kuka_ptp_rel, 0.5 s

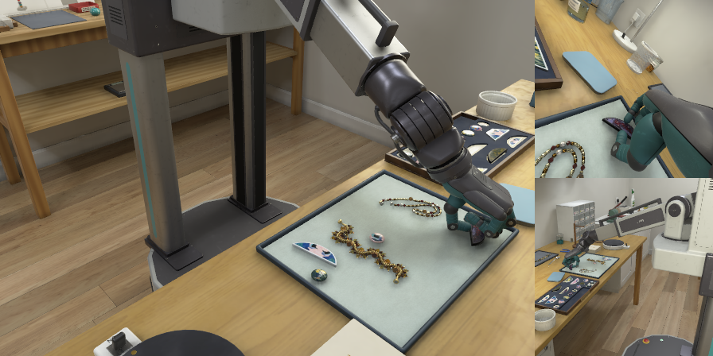R joints 14 67 137 40 -43 -68, 695 -67 756, 4 2 -100, 87 50 4, 1, tips 18 32 104, 18 63 105, 7 33 75, -8 29 68, -17 31 60. Torso joints 697. Base. Camera 895 -716 1234, -62 57 -53, 67 74 0

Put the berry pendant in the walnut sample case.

PTP_REL {A1 -0.53, A2 4.69, A3 4.8, A4 1.03, A5 -17.70, A6 -16.32}
GRIP(0.0)
SET_thumb({thumb_x 0.2, thumb_y 1.6, thumb_z 0.0})
SET_index({index_x 0.7, index_y -3.8, index_z -2.0})
SET_middle({middle_x 0.0, middle_y -0.1, middle_z -3.1})
SET_ring({ring_x 0.2, ring_y 0.7, ring_z -2.3})
SET_little({little_x 0.4, little_y -0.3, little_z -1.2})
